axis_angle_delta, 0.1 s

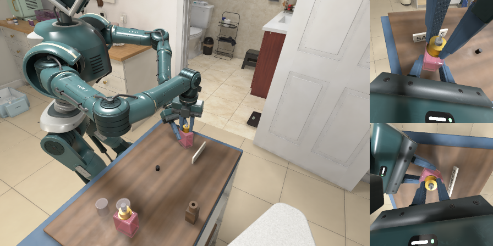R 483 -218 99, 0 0 -100, 97 -25 0, 26. L 476 -202 47, 39 -66 -64, -87 -50 -1, 38. Base. Camera 428 -905 637, 6 80 -60, 100 -3 5

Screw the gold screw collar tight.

right position: 0.1 0.2 0.0; rotation: 0.68 0.51 -0.52 0.5; gripper: 4.2
left position: 0.0 -0.1 0.0; rotation: -0.06 -0.98 0.19 0.5; gripper: 5.6
base: 0.0 0.0 0.0
